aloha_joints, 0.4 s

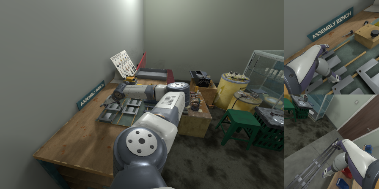R joints 96 15 -73 84 -121 94 -117, 624 2 275, 0 0 -100, 100 0 0, 96, tips 15 -12 123, 21 106 124, 4 106 125, -13 107 122, -28 104 102. L joints 82 51 108 96 -68 -39 0, -51 793 38, 11 24 -97, 88 -48 -2, 96, tips 16 9 123, 23 -127 113, 3 -110 127, -13 -107 122, -39 -123 85. Torso joints 672. Base. Head 83 31. Camera 60 90 556, 10 85 -52, 99 -12 0
[1.440, 0.889, 1.893, 1.668, -1.195, -0.688, -0.002, 1.00, 0.016, 0.009, 0.123, 0.023, -0.127, 0.113, 0.003, -0.110, 0.127, -0.013, -0.107, 0.122, -0.039, -0.123, 0.085, 1.678, 0.254, -1.271, 1.459, -2.105, 1.645, -2.037, 1.00, 0.015, -0.012, 0.123, 0.021, 0.106, 0.124, 0.004, 0.106, 0.125, -0.013, 0.107, 0.122, -0.028, 0.104, 0.102, 0.672, 0.000, 0.000, 0.000, 1.450, 0.549]

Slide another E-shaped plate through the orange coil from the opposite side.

[1.485, 0.745, 1.801, 1.677, -1.368, -0.707, 0.229, 1.00, 0.015, 0.003, 0.124, 0.023, -0.127, 0.113, 0.003, -0.106, 0.127, -0.013, -0.104, 0.123, -0.039, -0.123, 0.085, 1.678, 0.255, -1.271, 1.460, -2.104, 1.644, -2.037, 1.00, 0.015, -0.012, 0.123, 0.021, 0.106, 0.124, 0.004, 0.106, 0.125, -0.013, 0.107, 0.122, -0.028, 0.104, 0.102, 0.672, 0.000, 0.000, 0.000, 1.449, 0.549]
